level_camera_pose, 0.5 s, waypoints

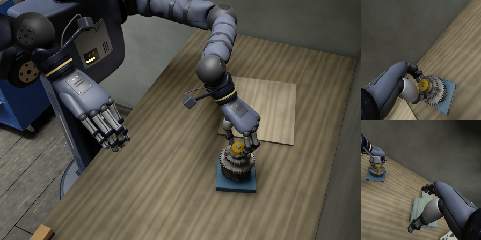R -188 534 508, 0 100 0, 80 0 -60, 96, tips 15 -12 123, 21 106 124, 4 106 125, -13 107 122, -28 104 102. L 117 743 616, 3 100 -3, -71 4 70, 31, tips 14 -22 125, 23 -69 126, 5 -66 125, -10 -43 55, -22 -42 51. Base. Camera 1683, -4 72 70, 100 5 0
R453634377500600500580500440096t500500500i500500500m500500500r500500500l500500500 L529686404503600497429504570031t500500500i500500500m500500500r500500500l500500500 B500500500

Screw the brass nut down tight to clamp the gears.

R453633377 L526668409500600500429500571063t501515500i500483500m501480500r500502508l500503506
